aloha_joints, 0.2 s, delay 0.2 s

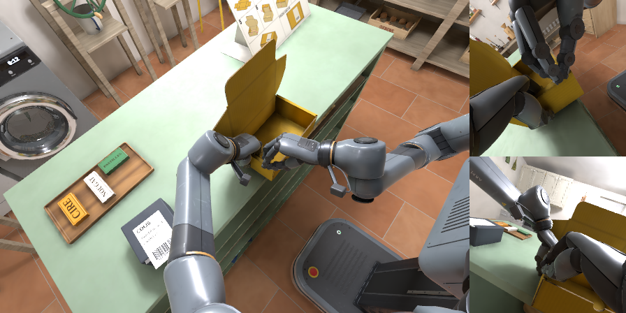R joints 12 15 -61 122 -33 -68 71, 459 99 95, 42 36 -83, 88 4 47, 0, tips 17 42 123, 24 53 125, 6 53 124, -13 51 121. L joints 69 63 -87 88 -52 47 108, 526 98 26, 0 0 -100, -3 100 0, 4, tips 17 -39 122, 25 -59 124, 6 -60 123, -14 -60 120. Torso joints 647. Base. Camera 311 339 646, 37 -32 -87, -75 -65 -8
[1.208, 1.106, -1.523, 1.536, -0.902, 0.824, 1.886, 0.04, 0.017, -0.039, 0.122, 0.025, -0.059, 0.124, 0.006, -0.060, 0.123, -0.014, -0.060, 0.120, 0.208, 0.254, -1.068, 2.121, -0.577, -1.186, 1.236, 0.00, 0.017, 0.042, 0.123, 0.024, 0.053, 0.125, 0.006, 0.053, 0.124, -0.013, 0.051, 0.121, 0.647, 0.000, 0.000, 0.000]

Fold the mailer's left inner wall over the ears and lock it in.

[1.205, 1.101, -1.524, 1.528, -0.901, 0.824, 1.883, 0.00, 0.019, -0.058, 0.114, 0.024, -0.049, 0.120, 0.006, -0.051, 0.119, -0.014, -0.059, 0.120, 0.195, 0.263, -1.069, 2.100, -0.588, -1.158, 1.253, 0.00, 0.020, 0.064, 0.114, 0.023, 0.038, 0.119, 0.006, 0.047, 0.122, -0.013, 0.052, 0.121, 0.646, 0.000, 0.000, 0.000]
